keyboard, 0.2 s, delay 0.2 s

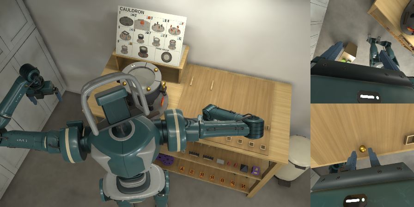R 237 1421 741, -1 100 0, 96 1 -29, 35. L -552 1066 729, 0 100 0, 99 0 10, 110. Base. Camera 1469, -3 84 55, 100 4 0

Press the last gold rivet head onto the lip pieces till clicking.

R> d1 f9
